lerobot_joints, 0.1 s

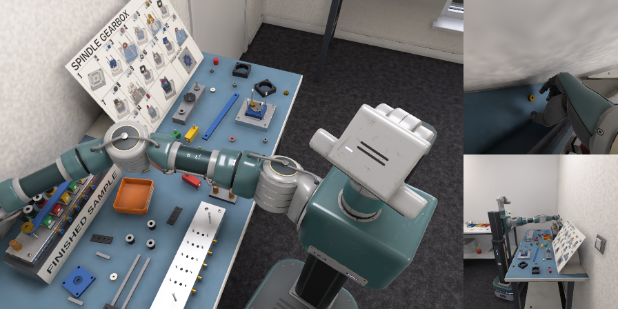R joints 105 71 -117 48 -114 98 -90, 398 -711 38, -18 11 -98, -48 -87 -1, 30, tips 15 16 125, 15 78 125, 7 44 74, -10 41 66, -21 39 59. Torso joints 600. Base. Camera 481 7 915, -50 -36 -79, -59 81 0
{"j1.pos": 105.4, "j2.pos": 70.9, "j3.pos": -117.0, "j4.pos": 48.4, "j5.pos": -113.7, "j6.pos": 97.6, "j7.pos": -89.9, "grip.pos": 31, "thumb_x.pos": 14.9, "thumb_y.pos": 15.8, "thumb_z.pos": 124.6, "index_x.pos": 15.1, "index_y.pos": 77.8, "index_z.pos": 125.2, "middle_x.pos": 6.6, "middle_y.pos": 44.0, "middle_z.pos": 73.7, "ring_x.pos": -9.6, "ring_y.pos": 40.5, "ring_z.pos": 66.0, "little_x.pos": -21.4, "little_y.pos": 39.1, "little_z.pos": 59.1, "t1.pos": 599.8, "forward.pos": 0.0, "left.pos": 0.0, "turn_left.pos": 0.0}

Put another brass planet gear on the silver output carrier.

{"j1.pos": 105.0, "j2.pos": 70.6, "j3.pos": -117.0, "j4.pos": 47.9, "j5.pos": -113.5, "j6.pos": 97.3, "j7.pos": -90.0, "grip.pos": 32, "thumb_x.pos": 15.0, "thumb_y.pos": 15.6, "thumb_z.pos": 124.6, "index_x.pos": 15.2, "index_y.pos": 77.8, "index_z.pos": 125.2, "middle_x.pos": 6.6, "middle_y.pos": 43.9, "middle_z.pos": 73.4, "ring_x.pos": -9.6, "ring_y.pos": 40.6, "ring_z.pos": 65.4, "little_x.pos": -21.2, "little_y.pos": 39.1, "little_z.pos": 58.8, "t1.pos": 599.8, "forward.pos": 0.1, "left.pos": 0.0, "turn_left.pos": 0.0}
